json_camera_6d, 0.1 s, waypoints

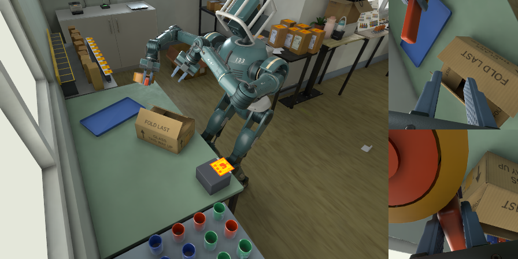R -272 -267 1308, -21 97 8, 95 19 23, 22. L -85 -259 1132, -56 50 66, 78 58 22, 30. Base. Camera 880, 1 -75 -66
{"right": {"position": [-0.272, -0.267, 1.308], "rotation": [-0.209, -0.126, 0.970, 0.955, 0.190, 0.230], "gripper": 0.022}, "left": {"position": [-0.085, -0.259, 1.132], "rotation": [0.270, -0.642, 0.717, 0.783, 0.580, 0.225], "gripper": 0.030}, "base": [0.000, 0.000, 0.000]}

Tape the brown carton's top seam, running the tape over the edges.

{"right": {"position": [-0.264, -0.276, 1.280], "rotation": [-0.207, -0.062, 0.976, 0.947, 0.239, 0.216], "gripper": 0.000}, "left": {"position": [-0.086, -0.259, 1.132], "rotation": [0.270, -0.642, 0.717, 0.782, 0.581, 0.225], "gripper": 0.030}, "base": [0.000, 0.000, 0.000]}
